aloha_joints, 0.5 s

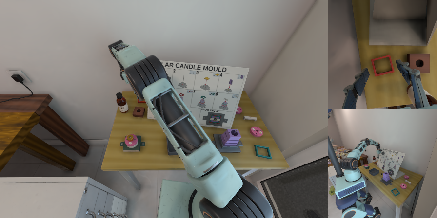R joints -44 62 -13 47 0 77 113, 567 369 57, 5 -21 -98, -97 -25 0, 82. Torso joints 337. Base. Camera -4 146 621, 63 9 -77, 13 -99 0
[-0.776, 1.081, -0.229, 0.815, -0.001, 1.348, 1.979, 0.60, 0.337, 0.000, 0.000, 0.000]

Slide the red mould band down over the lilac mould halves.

[-0.775, 1.082, -0.229, 0.837, -0.001, 1.319, 1.977, 0.59, 0.337, 0.000, 0.000, 0.000]
